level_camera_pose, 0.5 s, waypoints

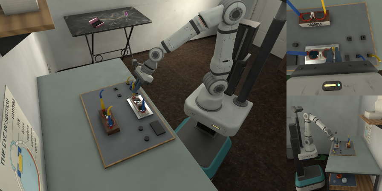R -46 653 770, -51 82 -25, -44 0 90, 5. Base. Camera 741, 0 67 74, 100 0 0
R488663443449582475456500590005 B500500500

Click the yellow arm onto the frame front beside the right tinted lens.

R488665442450583475456500590000
